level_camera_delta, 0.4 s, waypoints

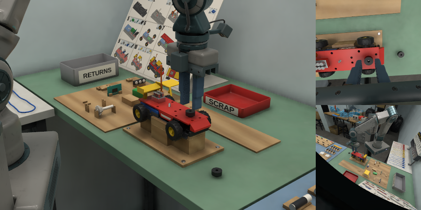R 67 359 872, 0 100 0, 62 0 -78, 27. Base. Camera 476, 0 39 92, 100 1 0

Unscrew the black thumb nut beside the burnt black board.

R500520499500500500500 B500500500
